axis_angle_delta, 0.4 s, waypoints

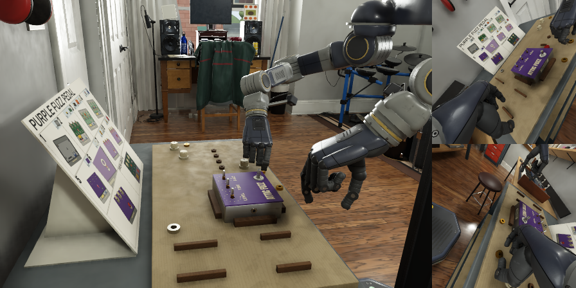R 396 -131 31, -1 -3 -100, 17 98 -3, 14, tips 17 26 106, 17 68 108, 6 43 74, -10 40 66, -22 39 60. L 397 225 131, 2 -1 -100, -91 42 -2, 28, tips 15 -17 124, 15 -76 125, 6 -43 74, -10 -40 66, -21 -39 59. Base. Camera 669 680 405, -17 -93 -34, -99 17 1

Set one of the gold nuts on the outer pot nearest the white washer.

right position: 0.0 0.0 -2.1; rotation: 0.62 -0.78 -0.08 0.3; thumb: 0.0 0.0 0.0; index: 0.0 0.0 0.0; middle: 0.0 0.0 0.0; ring: 0.0 0.0 0.0; little: 0.1 -0.1 -0.1
left position: 0.0 0.0 0.0; gripper: 2.7; thumb: 0.0 -0.1 0.0; middle: 0.0 0.0 0.0; ring: 0.0 0.0 0.0; little: 0.0 0.0 0.0
base: 0.0 0.0 0.0
